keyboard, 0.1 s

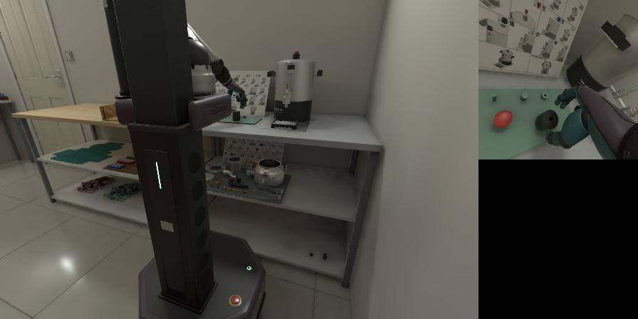R -19 181 1234, 0 100 0, 88 0 48, 55, tips 15 12 124, 24 82 125, 6 82 125, -10 40 66, -22 39 60. Base. Camera 1044, -1 37 93, 100 2 0

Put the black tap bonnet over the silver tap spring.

> f8
